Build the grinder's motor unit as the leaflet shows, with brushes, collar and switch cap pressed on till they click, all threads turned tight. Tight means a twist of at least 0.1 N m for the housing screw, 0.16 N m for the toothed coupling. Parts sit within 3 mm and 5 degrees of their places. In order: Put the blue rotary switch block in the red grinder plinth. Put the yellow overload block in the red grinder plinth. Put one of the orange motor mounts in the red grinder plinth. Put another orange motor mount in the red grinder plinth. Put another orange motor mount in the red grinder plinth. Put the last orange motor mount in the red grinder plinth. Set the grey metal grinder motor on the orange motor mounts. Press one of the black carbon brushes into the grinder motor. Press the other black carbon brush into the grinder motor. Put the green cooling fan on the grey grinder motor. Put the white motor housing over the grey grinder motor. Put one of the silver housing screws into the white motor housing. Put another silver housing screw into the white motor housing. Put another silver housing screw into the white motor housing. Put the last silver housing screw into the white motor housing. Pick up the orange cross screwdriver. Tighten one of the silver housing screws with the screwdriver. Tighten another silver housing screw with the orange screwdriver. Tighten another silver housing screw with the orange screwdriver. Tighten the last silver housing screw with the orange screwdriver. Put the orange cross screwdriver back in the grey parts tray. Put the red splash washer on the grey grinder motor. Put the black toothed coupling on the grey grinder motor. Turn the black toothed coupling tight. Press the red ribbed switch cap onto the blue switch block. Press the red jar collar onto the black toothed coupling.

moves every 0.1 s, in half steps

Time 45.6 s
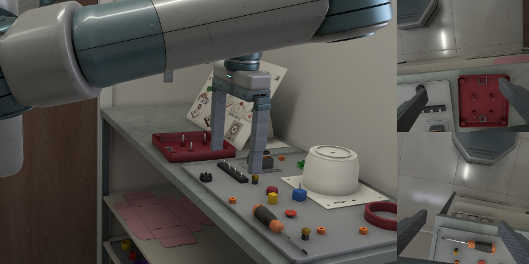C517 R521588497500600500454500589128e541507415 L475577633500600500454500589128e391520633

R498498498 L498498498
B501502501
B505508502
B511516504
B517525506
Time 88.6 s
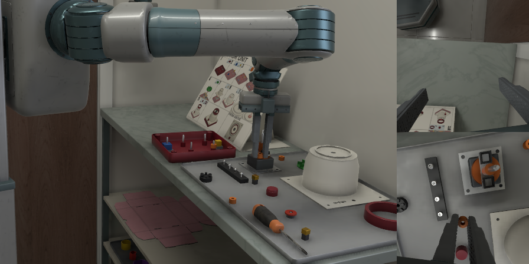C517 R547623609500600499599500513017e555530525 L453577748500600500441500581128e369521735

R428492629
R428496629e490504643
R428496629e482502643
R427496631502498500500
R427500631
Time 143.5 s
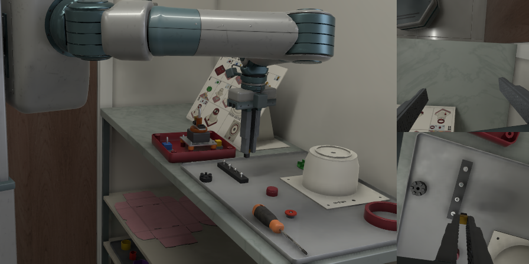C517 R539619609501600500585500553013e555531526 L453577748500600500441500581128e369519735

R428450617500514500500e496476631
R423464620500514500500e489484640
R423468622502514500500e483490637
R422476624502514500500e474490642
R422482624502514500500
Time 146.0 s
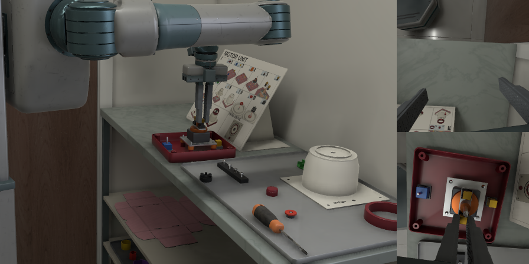C517 R509615659500600500593500536013e542531582 L453577748500600500441500581128e369519735

hold
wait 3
R500508498
R500514498
R501522496
R501528496
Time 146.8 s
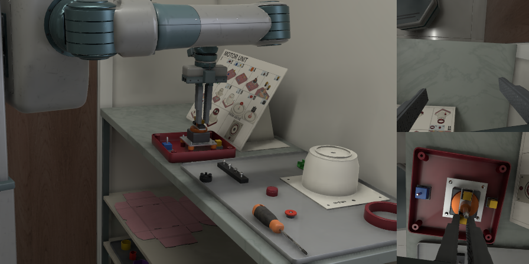C517 R509616659501600500593499536013e542531583 L452577748500600500441500581128e369519735

R501528496
hold
hold
R500520498
R500512498
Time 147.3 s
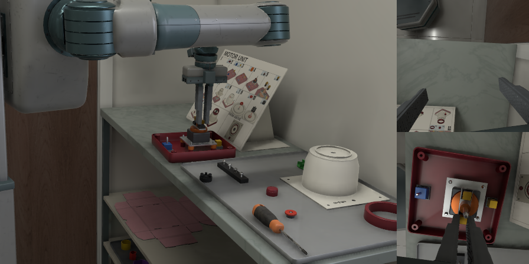C517 R509616659500600500593500536013e542532583 L452577748500600500441500581128e369519735

R500504498
R501498496
R499496496
hold
hold
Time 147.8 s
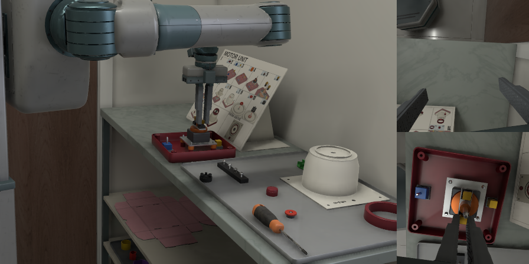C517 R509616659500600500593500536013e542531583 L453577748500600500441500581128e369519735

hold
hold
R498496498500500500510
R500496498500500500509
hold
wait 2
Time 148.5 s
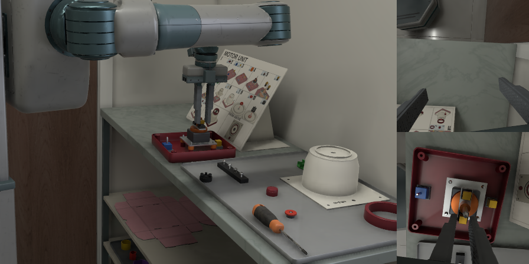C517 R509616659500600500593500536022e542531583 L453577748500600500441500581128e369519735

hold
hold
R499482496
R503466494
R522460492500494500500
R541466485500486500500
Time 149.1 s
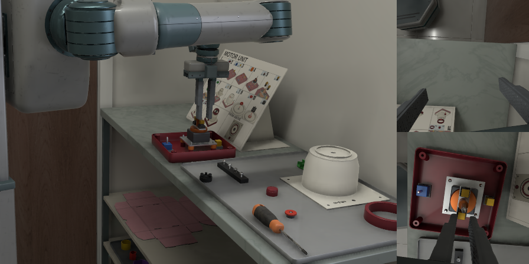C517 R511611659501600500593500537022e543529582 L453577748500600500441500581128e369519735

R563478479500472500500e516486466
R577486478500462500500
R584494475500454500500
R584498475500450500500
R584502475500450500500
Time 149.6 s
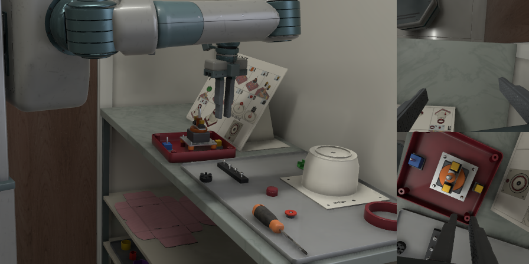C517 R526609655500600500579500561022e546528574 L453577748500600500441500581128e369519735

R586504475500450500540
R586506473500448500540
R586508473500448500540
R584508473500448500528
R584510475500450498500
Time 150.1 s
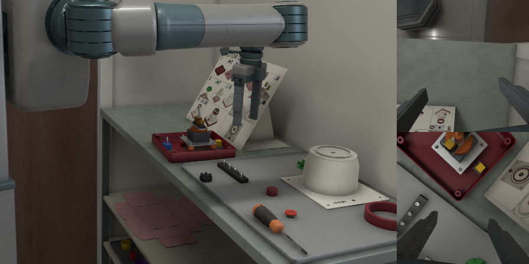C517 R543611650499600500554500584090e549530567 L453577748500600500441500581128e369519735

R584512475500448498500
R584512475500448498500
R586514475500448500500
R584516475500448500500
R584518475500450500500
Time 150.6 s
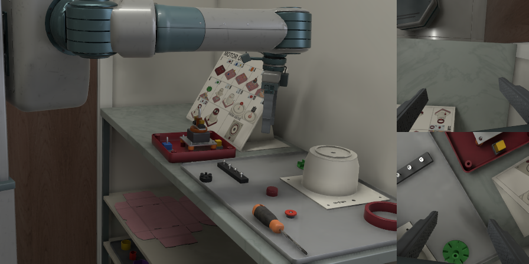C517 R559614646499600500521500598090e551533562 L453577748500600500441500581128e369519735

R584518475500450498500
R584518475500450498500
R582522474500448498500
R580526474500448500500
R580528474500448500500
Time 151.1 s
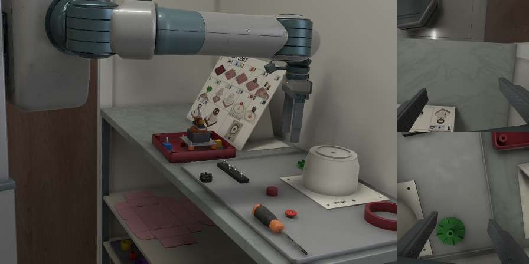C517 R576619641499600500487500599090e551536561 L453577748500600500441500581128e369519735

R578532476500448498500
R573538477500450498500
R563548479500456498500
R552550483500464498500
R533540488
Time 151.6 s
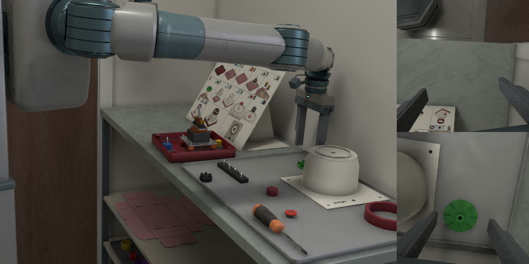C517 R589627638499600500458500591090e550542563 L453577748500600500441500581128e369519735

R516522493500488498500
hold
hold
hold
hold
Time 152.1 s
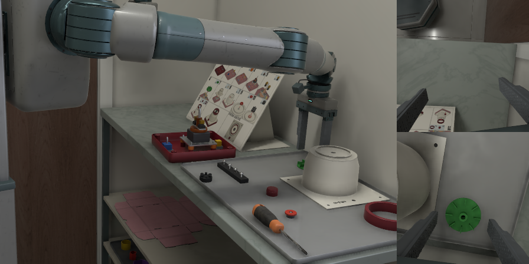C517 R590629637500600500455500589090e550544564 L453577748500600500441500581128e368519735

R500520498
R500542498
R500556498
R500556498
R498540498
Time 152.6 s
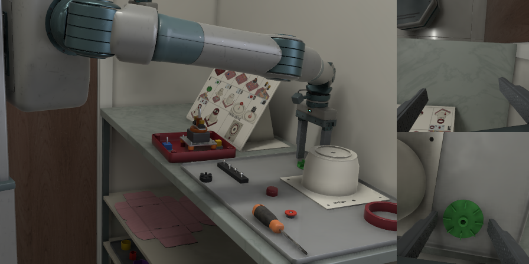C517 R590638638500600500455500589090e549548565 L453577748500600500441500581128e369519735

hold
R498506498502500500500
R499500496502500500480
R499500496
R499500496500500500500
hold
R498500498500500500494
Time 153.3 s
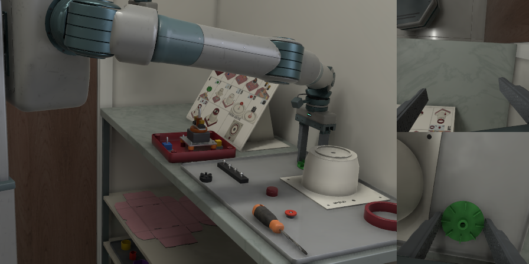C517 R590639638500600500455500589075e548550566 L453577748500600500441500581128e369519735

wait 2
R494478499
R486456501500502500500
R462428509500510500500
R434412518500518500500
R408408526500524502500
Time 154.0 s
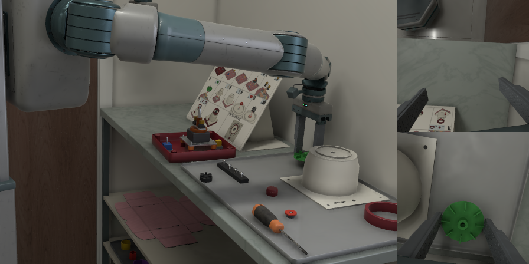C517 R586631639500600500458500591075e550545563 L453577748500600500441500581128e369519735

R391410531500528502500
R382416535500530502500e501446508
R375422536500530502500
R373428538500532502500
R371430537500532502500
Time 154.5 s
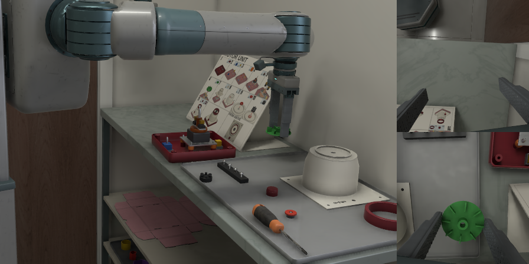C517 R563615647500600500477500597075e550534563 L453577748500600500441500581128e369519735

R369434539500532502500
R367438539500530502500
R366442541500530500500
R365446540500530500500
R365452540500532500500
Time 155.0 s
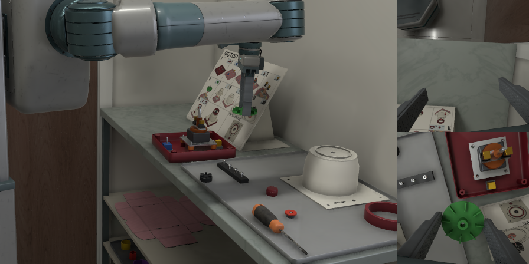C517 R537603655500600500498500600075e547526571 L453577748500600500441500581128e369519735

R363456540502532502500e468468565
R365468540502530502500
R373478538500528502500
R395500530500522502500
R423516520500516500500
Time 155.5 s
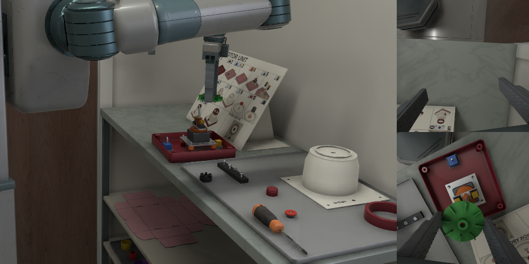C517 R512598664500600499518501598075e541521584 L453577748500600500441500581128e369519735

R455520510
hold
hold
hold
hold
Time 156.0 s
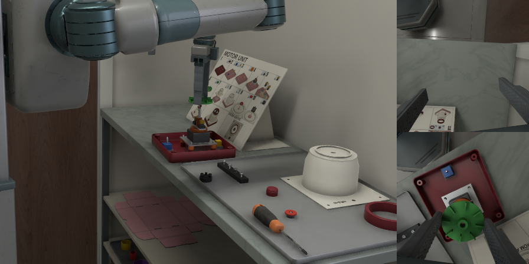C517 R507600665500600500522500598075e539522587 L453577748500600500441500581128e369519735

hold
R498500498
R501506496
R501510496502500500500
R501512496
R498512498
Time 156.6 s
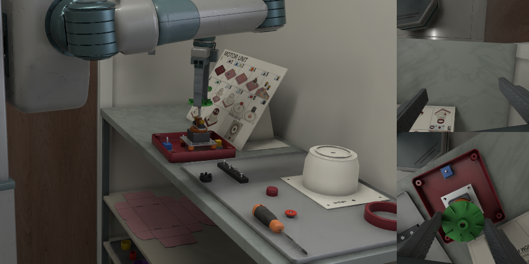C517 R507602665500600500522500598075e539523587 L453577748500600500441500581128e369519735

R498514498
R498514498
R498514498
R501514496
R501514496
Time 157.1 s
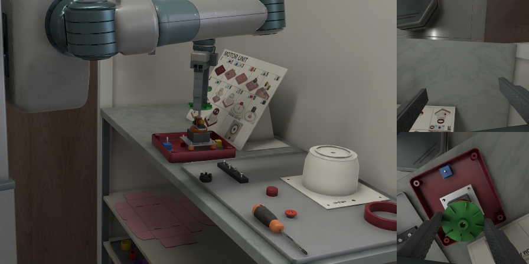C517 R507605666500600500522500598075e539525587 L453577748500600500441500581128e369519735

R501514496
R499514496
R498514498
R500514498
R500514498
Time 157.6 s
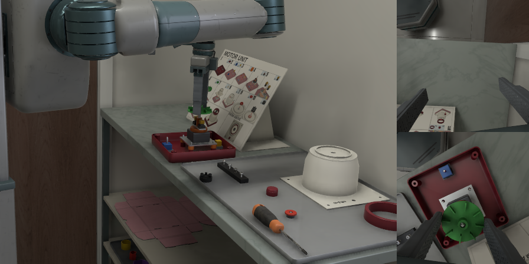C517 R507608665500600500522500598075e539527587 L453577748500600500441500581128e369519735

R500514498
R500514498
R500514498
R498514498
R498514498
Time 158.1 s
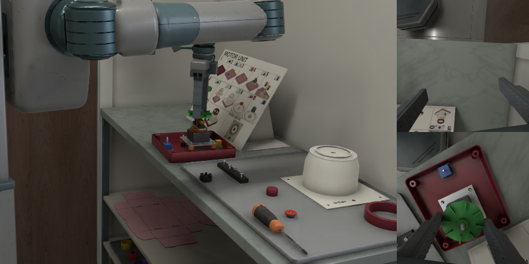C517 R507611665500600500522500598075e539529588 L453577748500600500441500581128e369519735

R498514498
hold
R500504498500500500510
R500500498500500500509
hold
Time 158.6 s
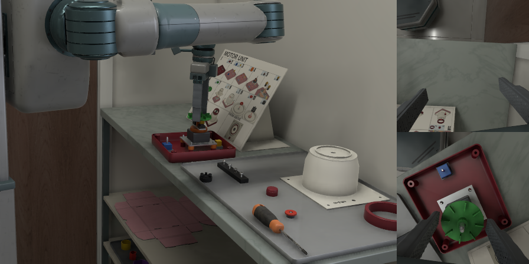C517 R507613666500600500522500598084e539530588 L453577748500600500441500581128e369519735

R499498496
hold
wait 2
R500480498
R503464496
R512454490
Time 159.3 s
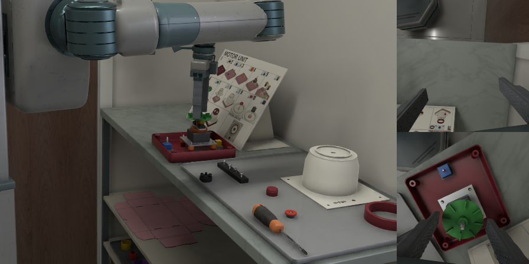C517 R507610665500600500522500598084e539529588 L453577748500600500441500581128e369519735

R525454476500498500500
R553462457500492500500
R579468437500484500500
R598476422500480500500e543488408
R609482414500476500500e542490402
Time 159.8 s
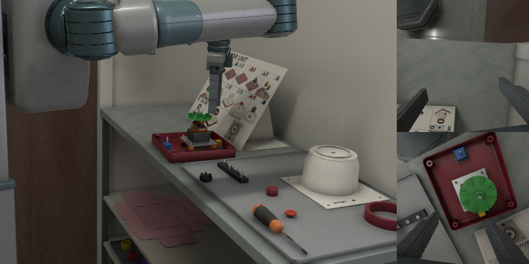C517 R519604656500600500514500599084e545525577 L453577748500600500441500581128e369519735

R612486411500476500500
R614488411500476500527
R614490411500476500500
R616492411498476500500
R616496411498476500500
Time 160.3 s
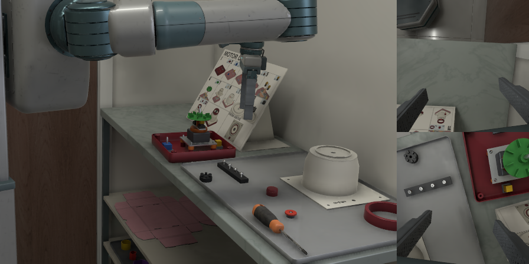C517 R542602639499600500497499600111e552525556 L453577748500600500441500581128e369519735

R616498411498476498500
R614498411500476498500e513504419
R614498409500476498500e510506423
R614500409500474500500e507506428
R614502409500474500500e504506432
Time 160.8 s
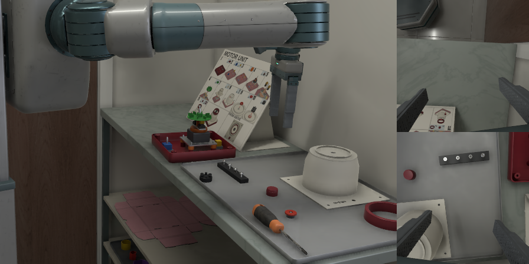C517 R565602622500600500480500598111e554526539 L453577748500600500441500581128e369519735

R614504411500476500500e503512440
R616506411500476498500e502510447
R614510411500476498500
R612514413498476498500
R597520424498480498500
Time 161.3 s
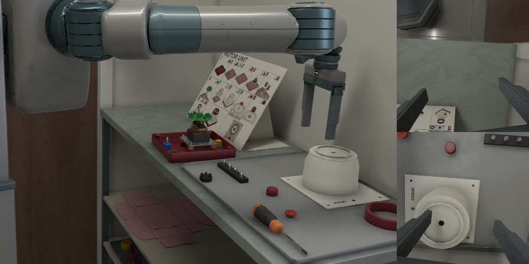C517 R587604605499600500464499593111e555528527 L453577748500600500441500581128e369519735

R579524437498484498500
R550520458
hold
hold
hold
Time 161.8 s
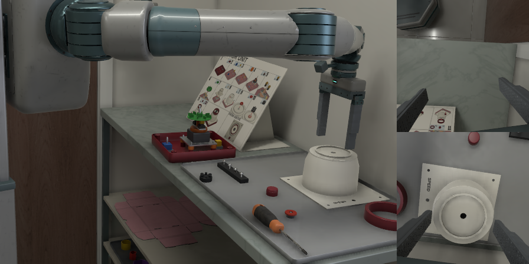C517 R596607599500600500459500591111e555530524 L453577748500600500441500581128e369519735

R498498498500500500500
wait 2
R498514500
R500530500
R500542500
R498542500
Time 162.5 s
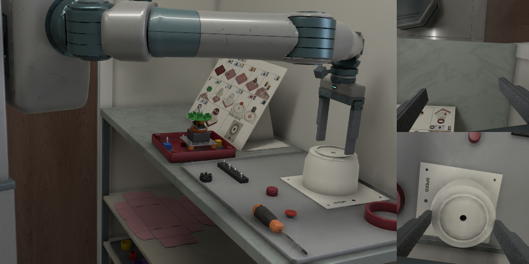C517 R596612599500600500459500591111e555532524 L453577748500600500441500581128e369519735

R498528498
hold
R498504498
R498500498502500500476
hold
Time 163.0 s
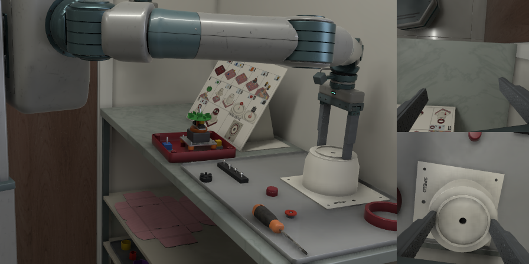C517 R596615599500600500459500591096e555534525 L453577748500600500441500581128e369519735

hold
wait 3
R496476501
R489450504500504500500
R472422517500518500500
R451404532500532500500
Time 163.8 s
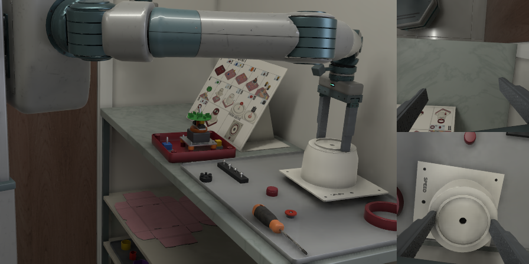C517 R594608600500600500464500593096e555532524 L453577748500600500441500581128e369519735

R432404547500544500500
R419410556500548500500e498450532
R411422563500550500500e497454538
R407428566500552500500e496456544
R404436570500552500500e495460550
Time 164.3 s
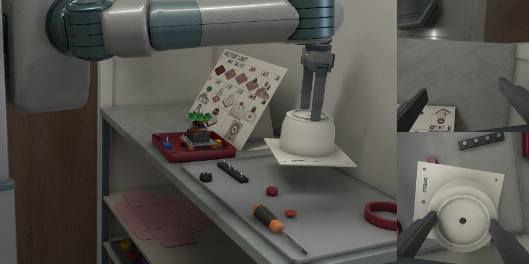C517 R578592612500600500497500600096e554522529 L453577748500600500441500581128e369519735

R402440571500552500500e493460558
R400444571500552500500
R398448571500552500500
R397452573502552500500
R395454572502552500500
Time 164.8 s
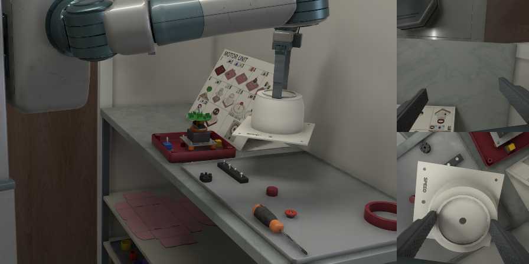C517 R558582627500600500532500595096e553515540 L453577748500600500441500581128e369519735

R395458574502552500500
R395458574500552500500e479464584
R395462574500552500500e474462589
R395464574500552500500e469462590
R395468574500552500500e467468592
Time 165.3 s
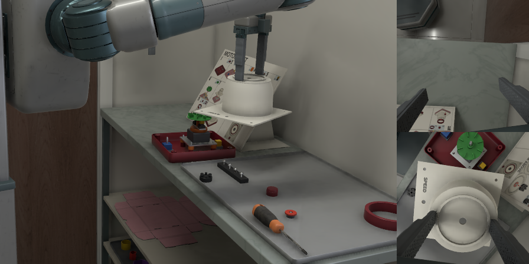C517 R538575642501600500563500577096e549507556 L453577748500600500441500581128e369519735

R393472574502552500500e463470593
R393476574502552500500e458470594
R393480574502552500500e454472595
R393488574500552502500e450478597
R397498573500550500500e448484594
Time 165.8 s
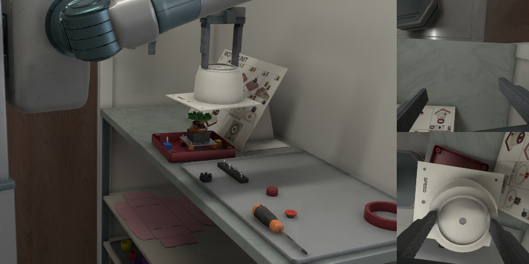C517 R517571658500600500587500550096e541501574 L453577748500600500441500581128e369519735

R414512559500540500500e457498582
R435524545502528500500e468508563
R461522525502516500500
hold
hold
